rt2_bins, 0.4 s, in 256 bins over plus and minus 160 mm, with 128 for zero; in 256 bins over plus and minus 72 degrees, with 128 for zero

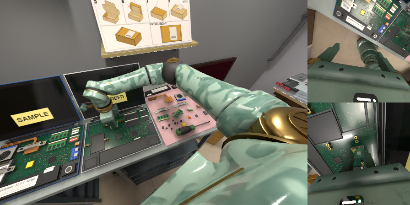R 505 -50 26, 0 -1 -100, 96 -28 0, 30. L 401 284 272, 0 0 -100, 0 -100 0, 110. Base. Head -36 46. Camera 150 -47 478, 56 -41 -72, -59 -81 0

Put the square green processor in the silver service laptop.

0 128 129 128 128 128 128 150 128 128 128 128 128 128 0 128 128 128 128 128
